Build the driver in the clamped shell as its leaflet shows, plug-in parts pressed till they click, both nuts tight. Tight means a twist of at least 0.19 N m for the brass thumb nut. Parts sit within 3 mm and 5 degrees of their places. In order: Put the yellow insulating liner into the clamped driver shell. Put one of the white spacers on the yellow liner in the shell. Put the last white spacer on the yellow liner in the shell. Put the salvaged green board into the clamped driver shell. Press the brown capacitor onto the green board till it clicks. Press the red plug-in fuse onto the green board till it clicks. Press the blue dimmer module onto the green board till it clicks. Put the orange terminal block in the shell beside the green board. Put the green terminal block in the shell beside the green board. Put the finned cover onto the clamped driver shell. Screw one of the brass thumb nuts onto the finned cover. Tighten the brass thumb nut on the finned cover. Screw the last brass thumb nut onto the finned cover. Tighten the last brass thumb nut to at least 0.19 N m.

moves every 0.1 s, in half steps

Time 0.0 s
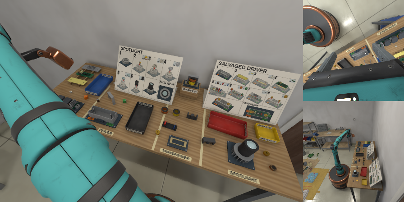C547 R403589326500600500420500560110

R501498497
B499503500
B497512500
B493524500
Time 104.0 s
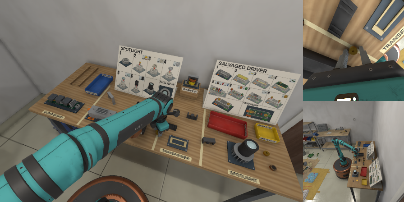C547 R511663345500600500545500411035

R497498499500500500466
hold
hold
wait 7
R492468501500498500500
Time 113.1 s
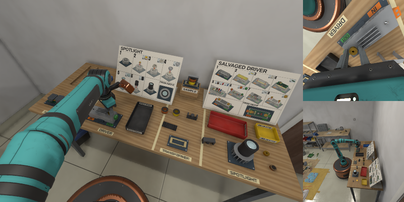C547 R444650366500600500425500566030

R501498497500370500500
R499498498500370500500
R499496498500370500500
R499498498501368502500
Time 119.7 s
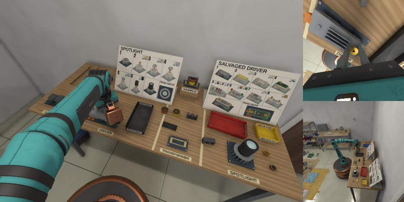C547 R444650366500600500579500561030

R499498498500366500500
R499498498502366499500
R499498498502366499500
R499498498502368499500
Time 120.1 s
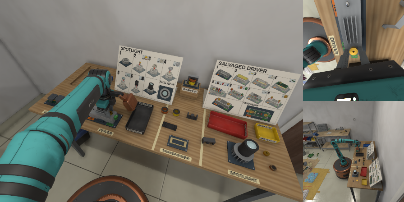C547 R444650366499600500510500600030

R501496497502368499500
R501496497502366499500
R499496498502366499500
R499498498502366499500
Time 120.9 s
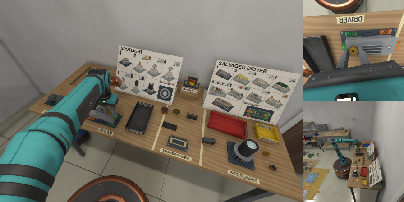C547 R444650366501600500400501504030

R499498498501366502500
R499498498501366502500
R499498498500368500500
R499498498500368500500
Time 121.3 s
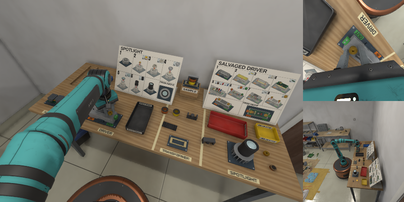C547 R444650366500600500429500429030

R501498497500368500500
R501498497500366500500
R499498498500366500500
R499498498498366501500
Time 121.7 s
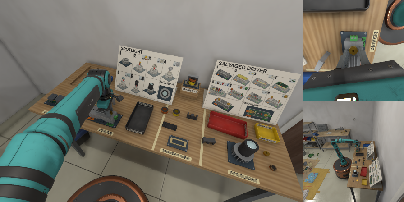C547 R444650366500600501503501400030

R499498498498368501500
R499498498498368501500
R499498498500368500500
R499496498500368500500
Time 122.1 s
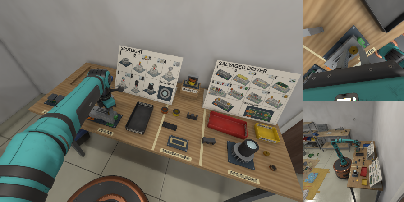C547 R444650366500600500575500433030

R499498498500394500500
R499498498499438498500
hold
hold
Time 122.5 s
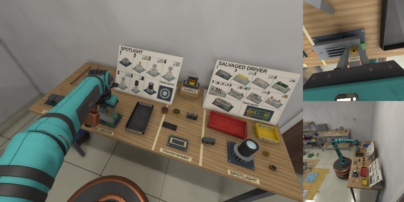C547 R444650366500600500597500475030

hold
R499496498500502500470
hold
hold
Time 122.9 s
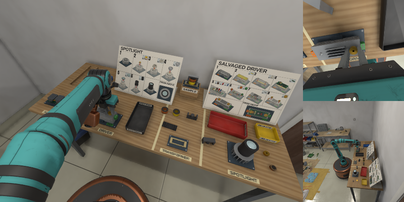C547 R445650366500600500597500475025

hold
R497498499500510500500
R497498499500550500500
R497498499500592500500
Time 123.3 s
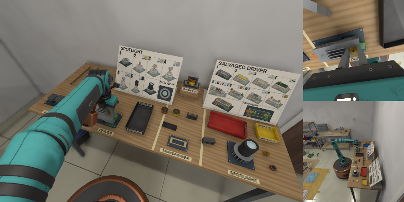C547 R445650366500600500592500460025

R497498499500624500500
R497498499503632501500
R497498499503636501500
R497498499503634501500
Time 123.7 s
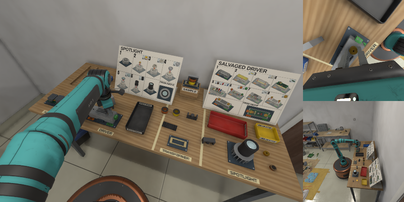C547 R444650366501600500535500407025

R499498498501634502500
R499498498501634502500
R499498498503636501500
R499498498502634499500
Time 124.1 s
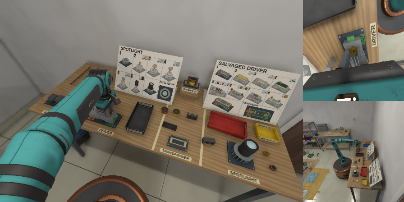C547 R444650366500600500455500410025

R499498498502634499500
R499498498500632500500
R499498496500632500500
R499498496500632500500
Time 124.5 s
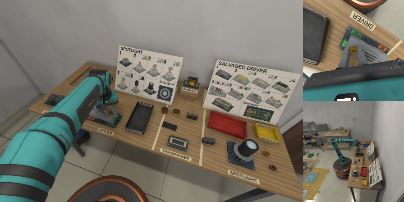C547 R445650366500600500404500471025

R499498496500634500500
R499498496500634500500
R497498497499634498500
R497498497499634498500
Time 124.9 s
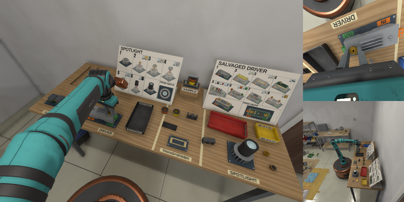C547 R445650366500600500413500550025

R497498497500634500500
R497498497500632500500
R497498497498632501500
R497498497498632501500
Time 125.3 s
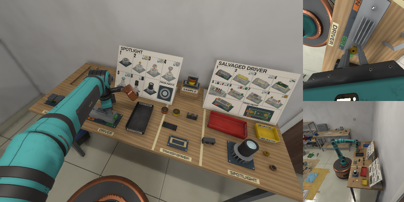C547 R445650366500600501477500597024

R497498497499634503500
R497498499500634500500
R497498499501634502500
R497498499500632500500
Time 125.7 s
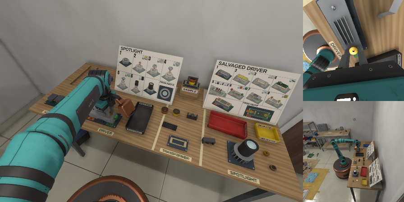C547 R445650366501600500556499583024

R497498499501632502500
R497498499501632502500
R497498499501610502500
R497498499501566502500
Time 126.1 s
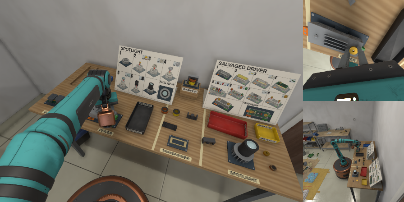C547 R445650366501600500597499523024

R497498499499526503510
R497498499501504502506
hold
R497498499500498500500
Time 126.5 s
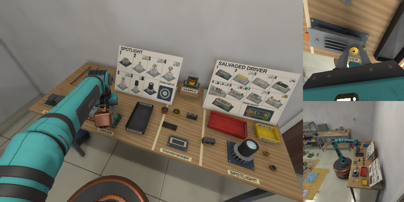C547 R444650366500600500598500518034

R499498498
hold
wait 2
R499498498500476500500
R499498498500432500500
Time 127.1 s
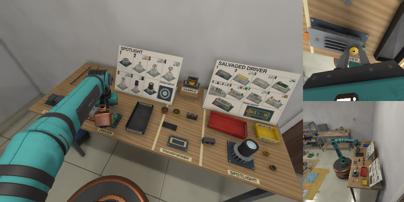C547 R444650366500600500598500521030

R499498498500392500500
R499498498500372500500
R499498498500370500500
R499496498502368499500
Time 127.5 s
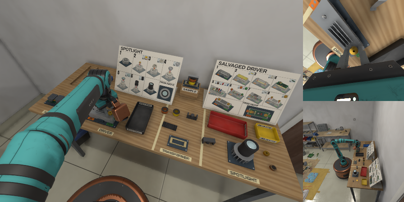C547 R444650366500600499561501579030

R499496498502368499500
R499496498502368499500
R499498498500368500500
R501498497500368500500
